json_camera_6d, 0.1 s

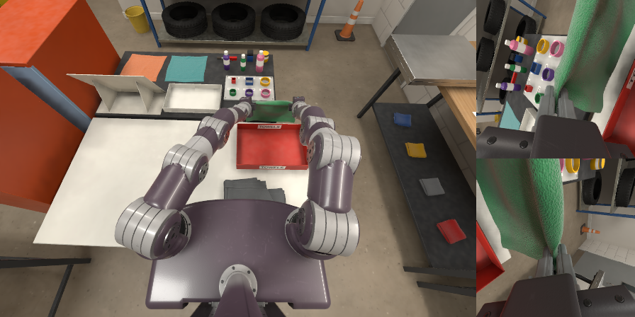R 308 -293 1023, 14 -42 90, -6 -91 -41, 9. L 71 -297 1024, 30 -45 84, 14 89 43, 8. Base. Head 0 63. Camera 970, 0 -45 -89
{"right": {"position": [0.308, -0.293, 1.023], "rotation": [-0.989, -0.005, 0.148, -0.057, -0.909, -0.412], "gripper": 0.009}, "left": {"position": [0.071, -0.297, 1.024], "rotation": [0.943, 0.014, -0.332, 0.137, 0.895, 0.426], "gripper": 0.008}, "base": [0.000, 0.000, 0.000], "head": [0.000, 1.099]}

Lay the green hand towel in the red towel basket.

{"right": {"position": [0.308, -0.281, 1.024], "rotation": [-0.989, -0.003, 0.147, -0.056, -0.917, -0.395], "gripper": 0.004}, "left": {"position": [0.071, -0.284, 1.025], "rotation": [0.944, 0.008, -0.331, 0.136, 0.902, 0.409], "gripper": 0.005}, "base": [0.000, 0.000, 0.000], "head": [0.000, 1.099]}
